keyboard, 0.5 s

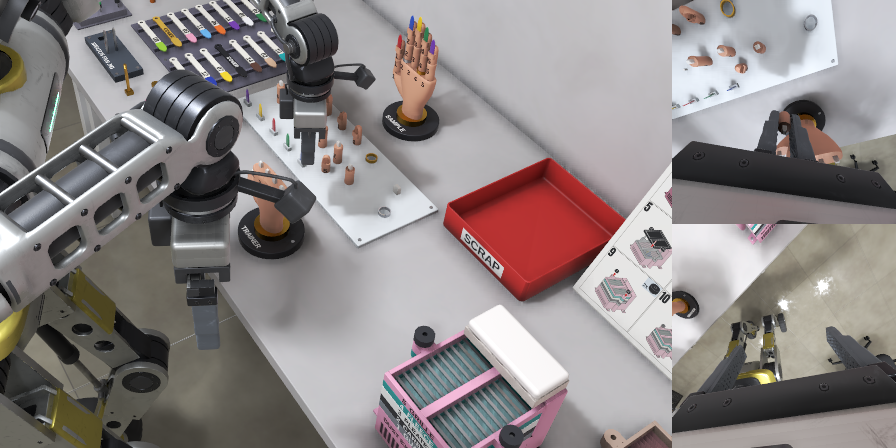R -89 601 487, 0 100 0, 10 0 -99, 110. L 3 829 954, 1 100 0, 4 0 -100, 15. Base. Camera 1758, 4 72 69, 100 -6 0

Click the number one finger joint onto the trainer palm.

L> a56 r29 s9 e42 x15
